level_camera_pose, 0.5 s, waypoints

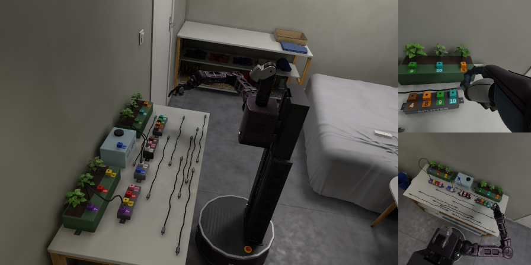R -35 894 1636, -26 85 -46, -82 6 57, 0, tips 27 66 79, 24 92 101, 5 34 53, -8 32 49, -18 31 46. Base. Camera 1075, 7 57 82, 99 -12 0
R491723659474585454418506557000t500500500i500500500m500500500r500500500l500500500 B500500500

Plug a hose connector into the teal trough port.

R491723659474585455418506557000r500500501 B518432516
